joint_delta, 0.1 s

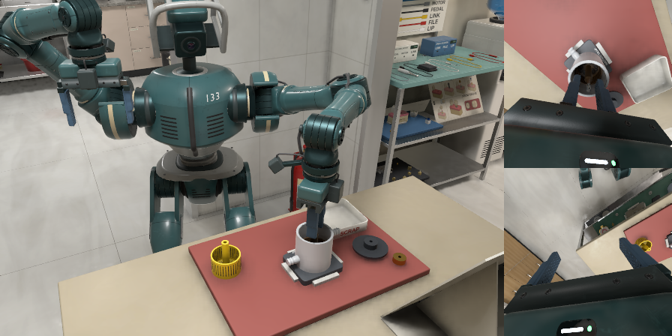R joints 154 33 -120 91 -39 101 -131, 379 -174 304, 0 0 -100, 0 100 0, 110. L joints 114 35 -107 68 -71 94 -92, 562 256 123, 0 0 -100, -85 53 0, 28. Torso joints 286. Base. Camera 1231 71 642, -87 8 -49, 9 100 -1

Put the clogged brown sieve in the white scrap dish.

L483509498517490478507500 B500500500
